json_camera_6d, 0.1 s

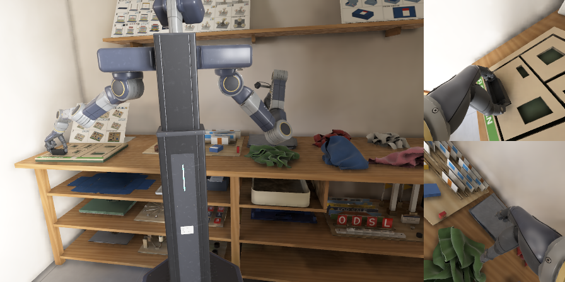R 308 -139 1442, 3 97 26, -9 -26 96, 96, tips 15 -12 123, 21 106 124, 4 106 125, -13 107 122, -28 104 102. L -888 54 1541, 9 92 37, 99 -3 -15, 71, tips 15 -5 124, 24 -91 125, 6 -91 125, -10 -42 56, -22 -42 51. Base. Camera 477, -3 -96 -26
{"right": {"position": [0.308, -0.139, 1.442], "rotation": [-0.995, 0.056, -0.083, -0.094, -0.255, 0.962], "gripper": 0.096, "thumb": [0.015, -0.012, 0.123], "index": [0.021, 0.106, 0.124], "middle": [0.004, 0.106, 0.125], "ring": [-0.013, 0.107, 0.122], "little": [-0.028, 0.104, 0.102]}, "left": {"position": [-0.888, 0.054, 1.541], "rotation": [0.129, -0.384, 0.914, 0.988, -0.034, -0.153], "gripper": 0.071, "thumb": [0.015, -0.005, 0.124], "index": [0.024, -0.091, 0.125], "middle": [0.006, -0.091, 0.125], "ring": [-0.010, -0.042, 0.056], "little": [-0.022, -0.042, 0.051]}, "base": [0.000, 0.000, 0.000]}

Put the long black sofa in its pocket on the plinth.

{"right": {"position": [0.308, -0.139, 1.442], "rotation": [-0.995, 0.057, -0.082, -0.094, -0.255, 0.962], "gripper": 0.096, "thumb": [0.015, -0.012, 0.123], "index": [0.021, 0.106, 0.124], "middle": [0.004, 0.106, 0.125], "ring": [-0.013, 0.107, 0.122], "little": [-0.028, 0.104, 0.102]}, "left": {"position": [-0.891, 0.056, 1.540], "rotation": [0.133, -0.340, 0.931, 0.989, -0.010, -0.145], "gripper": 0.056, "thumb": [0.016, -0.028, 0.124], "index": [0.022, -0.079, 0.126], "middle": [0.005, -0.079, 0.124], "ring": [-0.011, -0.042, 0.056], "little": [-0.021, -0.042, 0.051]}, "base": [0.000, 0.000, 0.000]}
